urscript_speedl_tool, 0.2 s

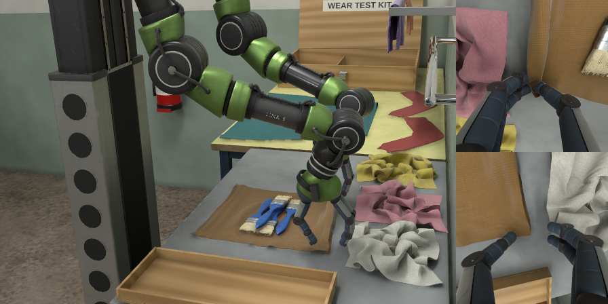R 180 569 1038, 17 98 -6, 93 -18 -32, 48, tips 0 -34 145, 12 32 147, -12 32 147. L 242 580 1279, 13 99 -4, -94 14 32, 0, tips 0 6 146, 12 -4 147, -12 -6 147. Base. Camera 1405, -2 34 94, 100 5 0

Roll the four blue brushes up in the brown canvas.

speedl(in_tool([0.010, -0.039, -0.076, 0.02, -0.02, 0.00]), a=5) # right
rq_move(59) # right
set_thumb([0.000, -0.084, 0.001]) # right
set_index([0.000, 0.083, 0.001]) # right
set_middle([0.000, 0.087, 0.001]) # right
speedl(in_tool([0.000, 0.000, 0.000, 0.00, 0.00, 0.00]), a=5) # left
rq_move(255) # left
set_thumb([0.000, 0.000, 0.000]) # left
set_index([0.000, 0.000, 0.000]) # left
set_middle([0.000, 0.000, 0.000]) # left
set_base([0.000, 0.000, 0.00])
